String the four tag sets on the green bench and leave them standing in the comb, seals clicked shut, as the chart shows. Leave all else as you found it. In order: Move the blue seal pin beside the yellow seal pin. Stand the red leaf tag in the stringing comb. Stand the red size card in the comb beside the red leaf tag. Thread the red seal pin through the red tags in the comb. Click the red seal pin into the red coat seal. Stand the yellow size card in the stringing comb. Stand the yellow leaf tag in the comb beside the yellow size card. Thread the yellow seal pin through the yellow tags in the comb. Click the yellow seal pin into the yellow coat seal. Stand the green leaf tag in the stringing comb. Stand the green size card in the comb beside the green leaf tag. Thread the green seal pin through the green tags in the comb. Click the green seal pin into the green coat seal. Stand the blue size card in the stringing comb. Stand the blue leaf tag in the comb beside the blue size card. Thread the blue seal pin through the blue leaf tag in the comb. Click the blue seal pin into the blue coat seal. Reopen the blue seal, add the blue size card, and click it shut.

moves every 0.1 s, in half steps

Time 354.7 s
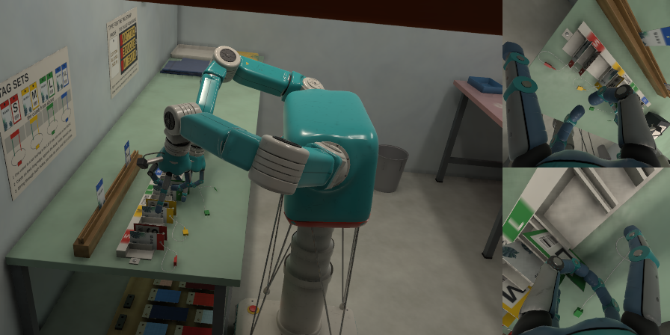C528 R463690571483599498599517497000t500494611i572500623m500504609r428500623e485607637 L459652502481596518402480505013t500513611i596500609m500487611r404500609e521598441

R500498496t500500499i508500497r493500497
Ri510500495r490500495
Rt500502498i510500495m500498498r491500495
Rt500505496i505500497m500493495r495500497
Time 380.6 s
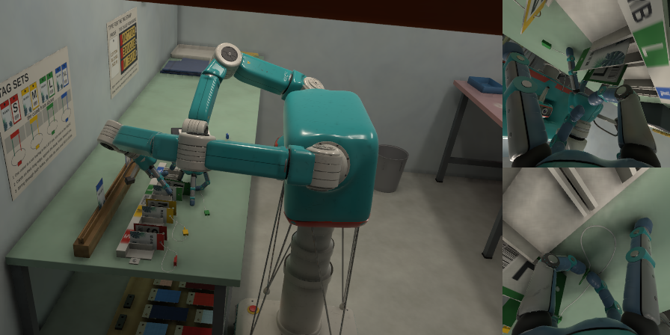C528 R468696577500600500600500506009t500489611i586500617m500511611r411500615e486604635 L451674564570564531432573502013t500513611i596500609m500487611r404500609e476629512

Ri514500488r496500497
Rt500499500i508500493m500501500r497500497
Rr496500496
Rr496500496
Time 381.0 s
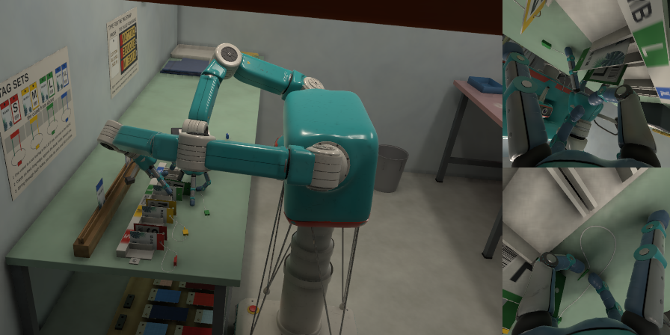C528 R468697578500600500600500506013t500487611i595500610m500513611r408500612e486604635 L451674564570564531432573502013t500513611i596500609m500487611r404500609e476629512

Rr496500497
hold
Ri503500497
R502498499r498500498
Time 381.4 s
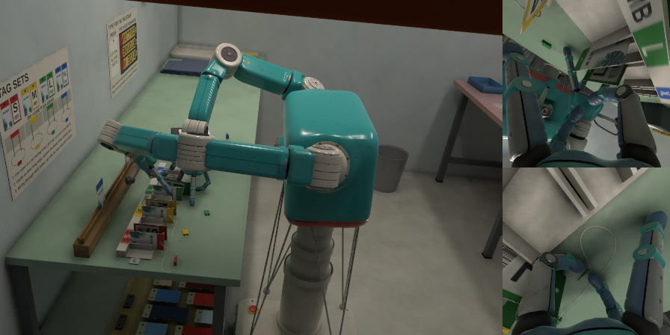C528 R468696578500600500600500506013t500487611i594500610m500513611r405500610e486604635 L451674564570564531432573502013t500513611i596500609m500487611r404500609e476629512

R502500499
Rr499500499
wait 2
R502498499
Rt500504500i502500498m500496500
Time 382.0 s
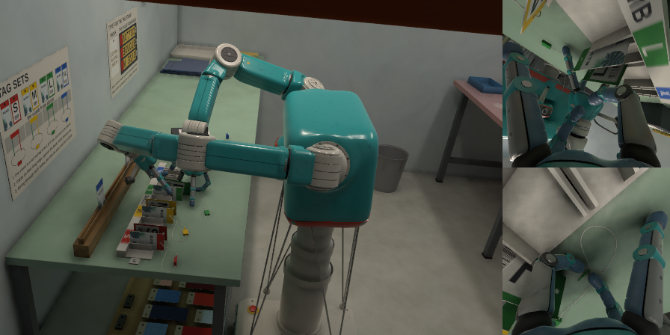C528 R468697577500600500600500506013t500487611i594500610m500513611r404500609e486604635 L451674564570564531432573502013t500513611i596500609m500487611r404500609e476629512

Rt500505500m500495500
Rm500495500
Rt500505500m500495500
Rt500505500m500495500
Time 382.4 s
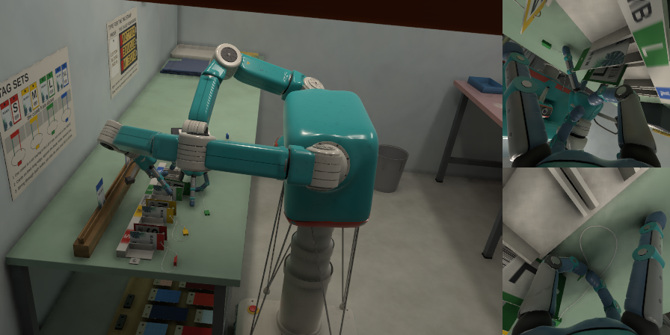C528 R468697577500600500600500506001t500493611i594500611m500508611r404500609e486604635 L451674564570564531432573502013t500513611i596500609m500487611r404500609e476629512

Rt500505500m500495500
Rt500501499m500497498
Rt500502497i501500499m500494495r503500503
Ri499500501m500494494r505500504
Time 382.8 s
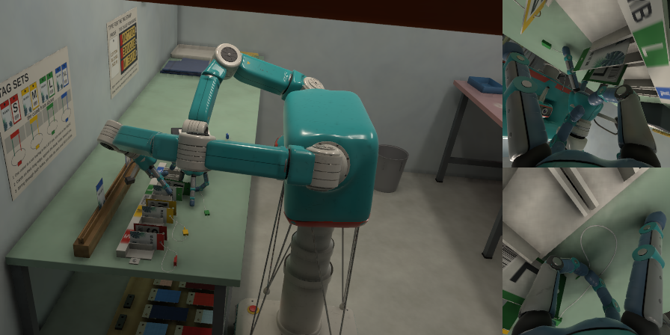C528 R468697577500600500600500506000t500494611i593500611m500506611r405500610e486604635 L451674564570564531432573502013t500513611i596500609m500487611r404500609e476629512

Rt500504497i498500502m500493496r505500504
Rt500505497i497500502m500493496r504500503
Rt500506497i497500503r505500504
Rt500506496i496500503m500492494r505500504
R503498501t500507495i494500504m500491493r505500504
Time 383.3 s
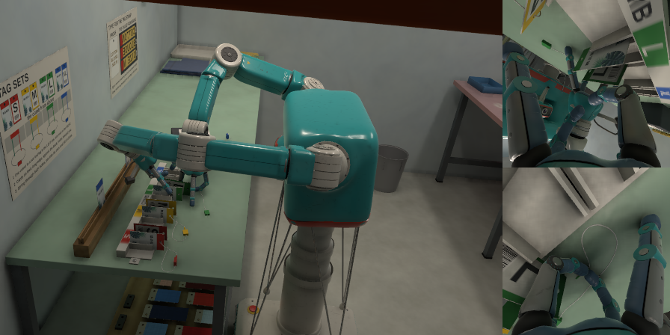C528 R468697577500600500600500506000t500494611i590500614m500506612r409500613e486604635 L451674564570564531432573502013t500513611i596500609m500487611r404500609e476629512

R503490501
R502480499r505500504
R501476497499502507500i494500504r505500503
R498476496499504513500i494500503
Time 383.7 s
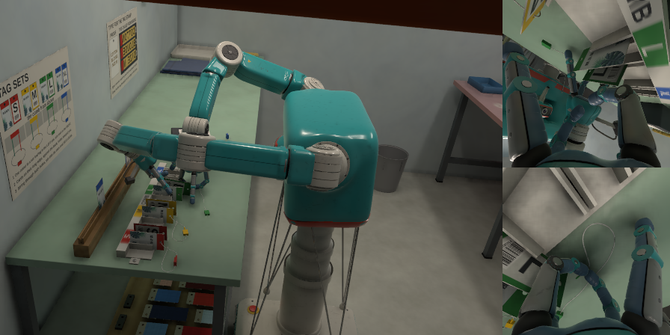C528 R468694577498600500600502505000t500494611i584500618m500506612r414500617e487601636 L451674564570564531432573502013t500513611i596500609m500487611r404500609e476629512

R496480495499506518500
R495486493498506520500r504500502
R498492496500504515500i496500502r505500503
hold
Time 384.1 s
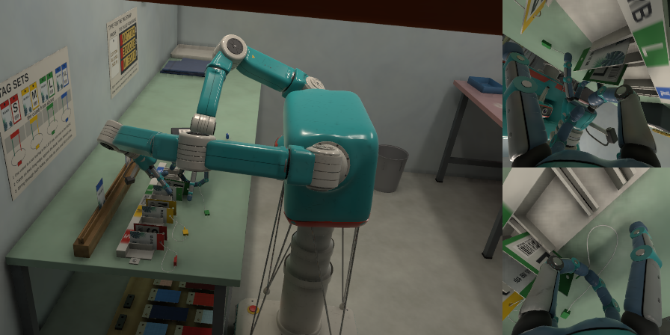C528 R467691576485599499599515501000t500494611i579500620m500506612r418500619e489595633 L451674564570564531432573502013t500513611i596500609m500487611r404500609e476629512

Ri496500502r505500502
R500496500
hold
R497496499r502500501
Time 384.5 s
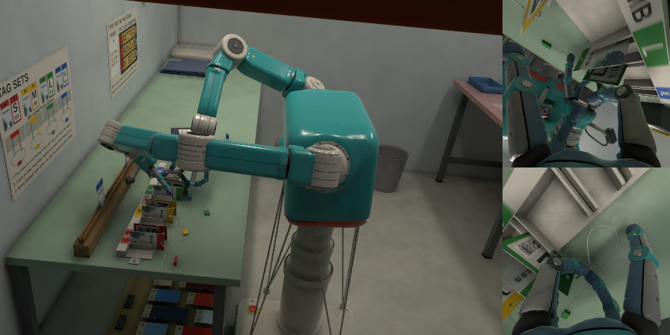C528 R467691576485599499599515501000t500494611i575500622m500506612r423500621e489595633 L451674564570564531432573502013t500513611i596500609m500487611r404500609e476629512

R491496499
R491496499
R491496499
R493496499
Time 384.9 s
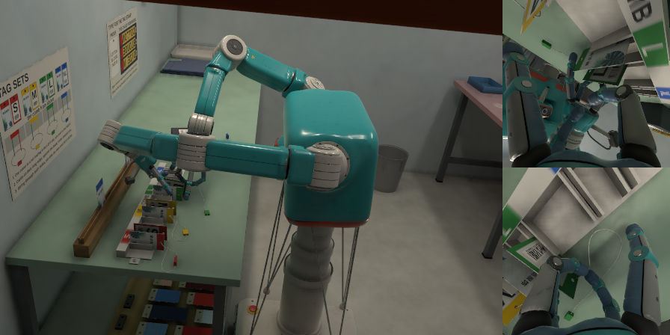C528 R464691576485599499599515501000t500494611i575500622m500506612r424500622e489596633 L451674564570564531432573502013t500513611i596500609m500487611r404500609e476629512

R498496496
R501496493
R502498490
R502498490
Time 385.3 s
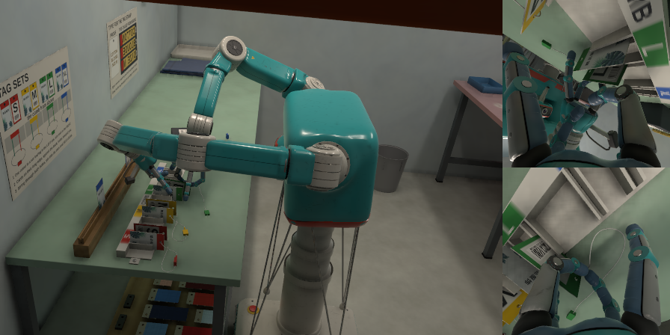C528 R464690575485599499599515501000t500494611i575500622m500506612r425500622e489597632 L451674564570564531432573502013t500513611i596500609m500487611r404500609e476629512

R502496490
R501496493
hold
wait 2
R502498499
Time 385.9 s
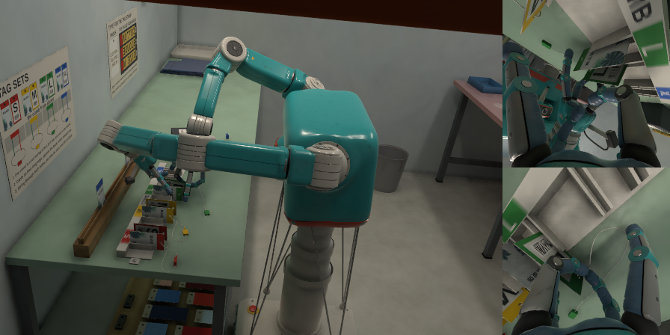C528 R464690573485599499599515501000t500494611i575500622m500506612r425500622e489597631 L451674564570564531432573502013t500513611i596500609m500487611r404500609e476629512

R503500497
hold
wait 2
R502496499
R502498495498500501500
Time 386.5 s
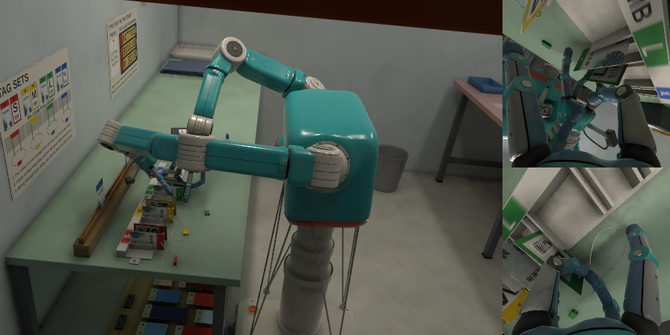C528 R464691573485599499599515501000t500494611i575500622m500506612r425500622e489597630 L451674564570564531432573502013t500513611i596500609m500487611r404500609e476629512

R501498493
R502498495
R502496495500504500500
R502496495500510500500
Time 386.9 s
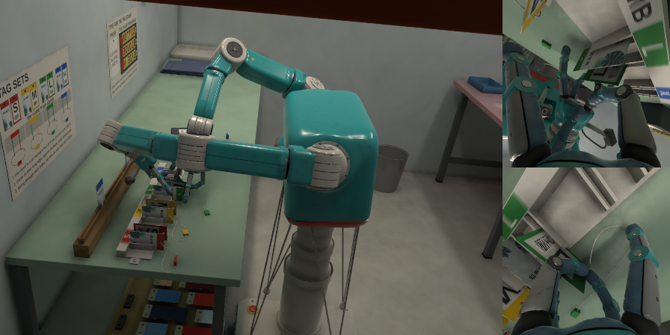C528 R464691571485599499599515500000t500494611i575500622m500506612r425500622e489598630 L451674564570564531432573502013t500513611i596500609m500487611r404500609e476629512

R502496495498510501500
hold
hold
hold
R498492496499500509500 L502488499
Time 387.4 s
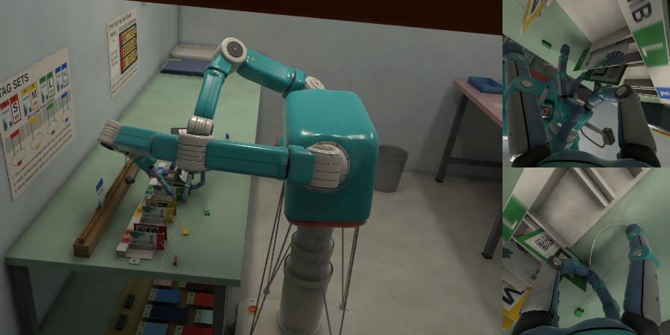C528 R464691571484599499599516495000t500494611i575500622m500506612r425500622e489597629 L451674564570564531432573502013t500513611i596500609m500487611r404500609e476629512

R496484495498498520500 L502482499500502500500
R494478496494496531500
R488478498490496537500 L503494501
R486478497486494539500
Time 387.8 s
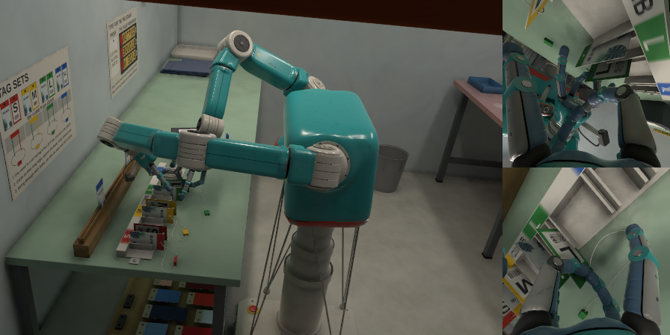C528 R462687570464593494593535496000t500495611i575500622m500507612r425500622e494589625 L451672564571564530432573503013t500513611i596500609m500487611r404500609e476628513

R486480497485492537500
R485482500484490535500
R485484500482488534500
R485486500481486532500
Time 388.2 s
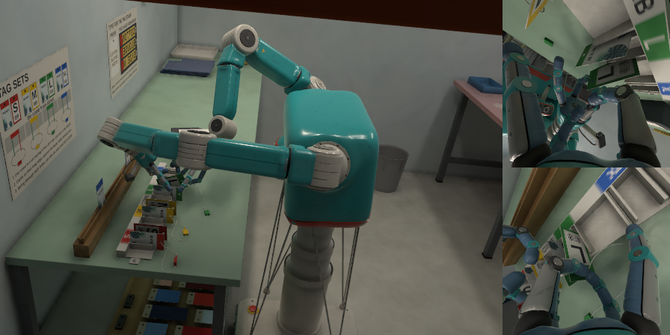C528 R460683570443579479581558497000t500495611i575500622m500507611r425500622e496585626 L451672564571564530432573503013t500513611i596500609m500487611r404500609e476628513

R487488499483486531500e462544559
R488490498485488526500e460558560
R490492498488490518500e470550552
R495494498494496511500e483530527
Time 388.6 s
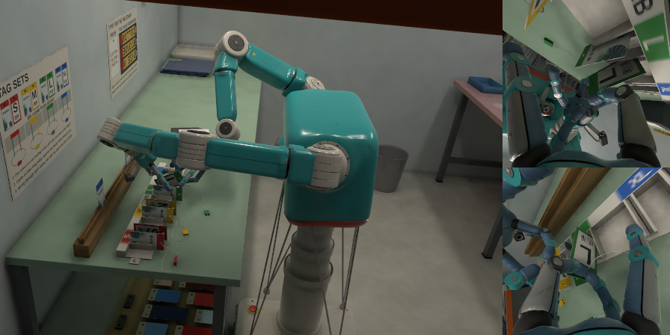C528 R457681570432565465570571497000t500495611i575500622m500507611r425500622e489594638 L451672564571564530432573503013t500513611i596500609m500487611r404500609e476628513

R497496497
hold
hold
L502498499
hold
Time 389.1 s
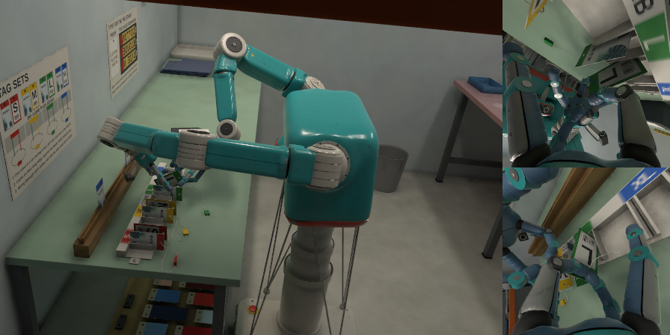C528 R457681570431563465569573497000t500495611i575500622m500507611r425500622e489596639 L451672564571564530432574503013t500513611i596500609m500487611r404500609e476628513

L504502500
L512512502
L519522505
Rm500490494 L525528507
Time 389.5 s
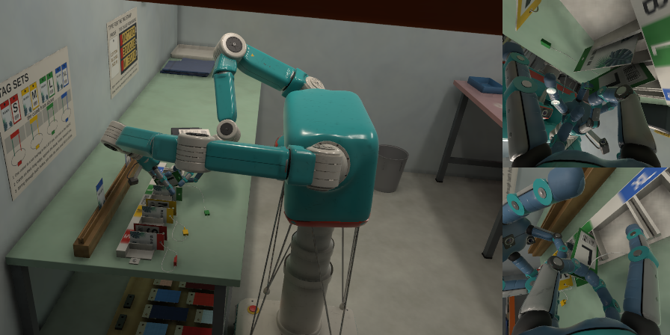C528 R457681570431563465569573497000t500495611i575500622m500507611r425500622e489596639 L453675564571564530432574503013t500513611i596500609m500487611r404500609e476629510

L525530507
L522528506
L518520506
L512508503
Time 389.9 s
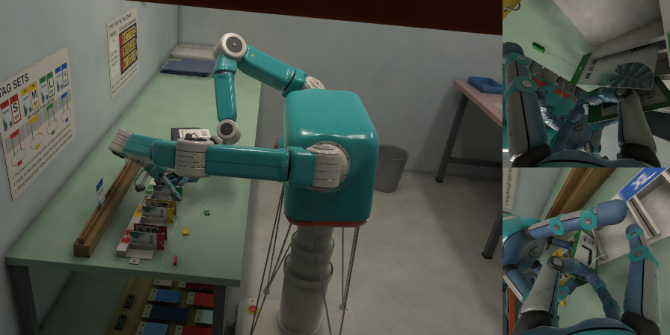C528 R457681570431563465569573497000t500495611i575500622m500507611r425500622e489596639 L458682566571564530432574503013t500513611i596500609m500487611r404500609e475631507

L507502501
hold
hold
Lt500496500m500504500
Lt500495500m500505500
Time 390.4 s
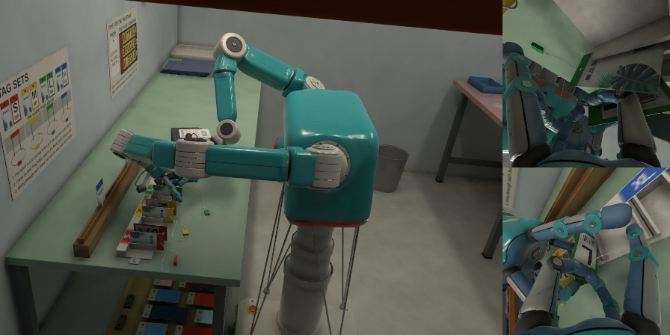C528 R457681570431563465569573497000t500495611i575500622m500507611r425500622e489596639 L458682566571564530432574503010t500511611i596500609m500489611r404500609e475631506

Lt500495500m500505500
Lt500495500m500506500
Lt500495500m500506500
Lt500495500m500501499
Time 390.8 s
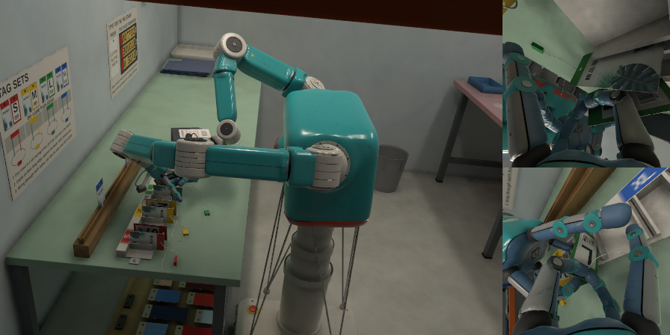C528 R457681570431563465569573497000t500495611i575500622m500507611r425500622e489596639 L458682566571564530432573503000t500506612i596500609m500493613r404500609e475631506

Lt500499498m500504496
Lt500497496i498500502m500507493r503500503
Li495500505m500509493r505500504
Li493500506m500507495r505500504
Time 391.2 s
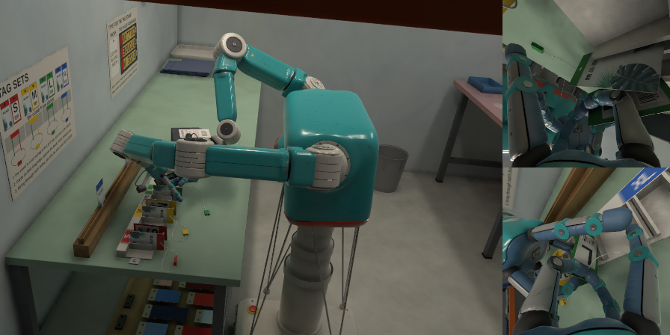C528 R457681570431563465569573497000t500495611i575500622m500507611r425500622e489596639 L458682566571564530432574503000t500506610i594500610m500494610r406500611e475631506

Lt500496497i494500505m500507496r505500504
R499496498 L499496498i495500504r505500504
R502494499t500505496m500493496 L497494497t500497498i495500503m500505497r506500504
Rt500502499m500497499 Lt500498499i497500502m500502499r505500504
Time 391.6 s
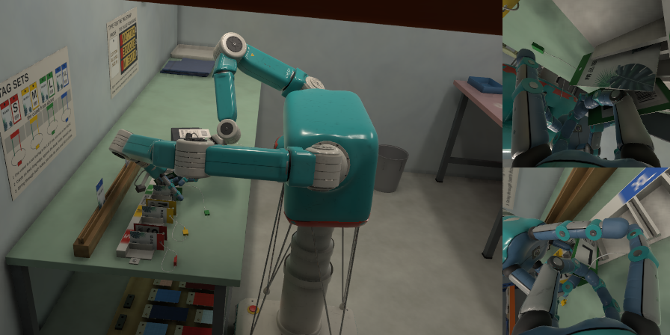C528 R457680570431563465568573497000t500495611i575500622m500507612r425500622e489595639 L458682566571564530432574503000t500506611i586500617m500495611r413500616e475631506

Rt500499500m500501500 Li500500499r502500501
Rt500498500m500503500 Li499500500r501500501
Rt500496500m500504500 Lt500497498m500504498r499500499
Rt500495500m500506500 Li497500502r500500499
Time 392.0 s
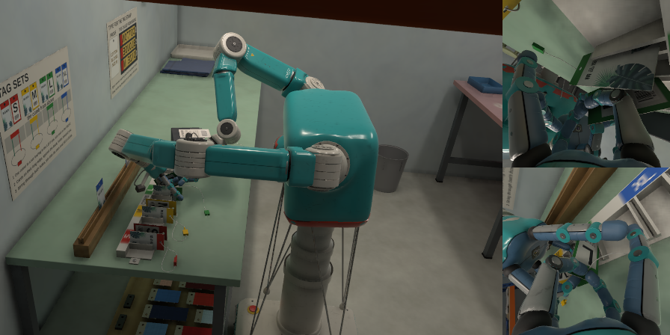C528 R457680570431563465568573497002t500492611i575500622m500508611r425500622e489595639 L458682566571564530432574503000t500506611i585500617m500494611r414500617e475631506

Rt500494500i510500495m500507500r490500495 Li497500502r498500498
Ri512500494m500507501r486500492 Lt500496497m500504497
Ri512500493m500506501r486500492 Li498500501r496500497
Ri509500494r489500492 Li498500501
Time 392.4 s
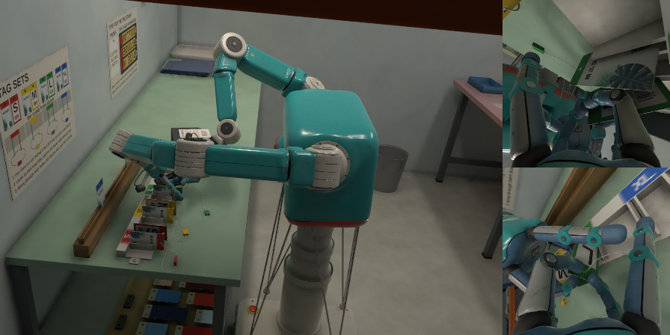C528 R457680570431563465568573497013t500487611i587500616m500514610r411500615e489595639 L458682566571564530432574503000t500506611i582500619m500495611r416500618e475631506

R503496501i505500496r492500493 Li498500501m500504497
R506494504i506500495m500503501r496500496 Li498500501
R510490509i504500497 Lt500496497
R512488512i504500497m500498500 L500496494
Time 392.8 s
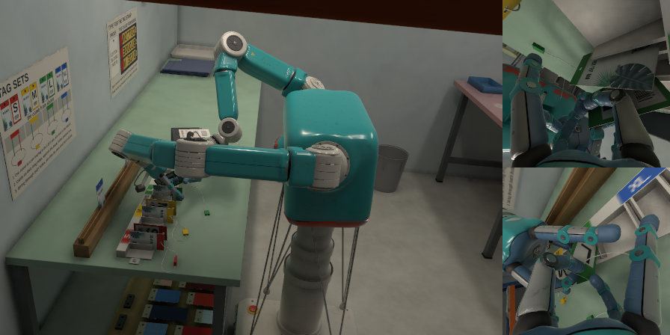C528 R458680571431563465569573497016t500487611i590500614m500516611r409500613e489595640 L458682566571564530432574503000t500505610i580500619m500495611r416500618e475631506

R509488511m500497500 L499494487
R505492507i503500497 L497490484
R503496503i503500497m500498500 L497484484m500504498
Ri503500497 L497478482i499500501m500505497r497500498
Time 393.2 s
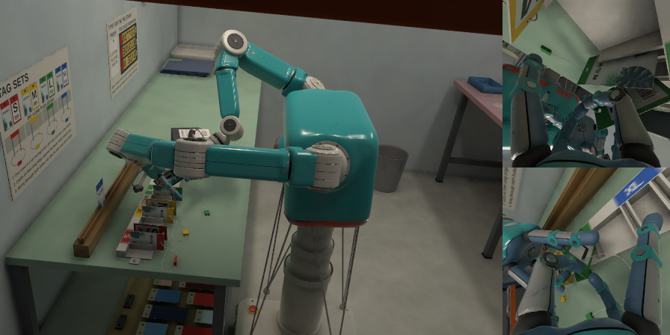C528 R459678572431563465568573497013t500487611i592500612m500513611r409500613e490594642 L457679562571564530432574503000t500505610i580500620m500495611r416500618e475630504

R503494497 L497478477t500496497i497500501r498500499
R510476478i503500497 L498484468i497500502
R517458458e518468466 L501490461i497500501r499500499
R509454440e522466449 L502494462i498500501
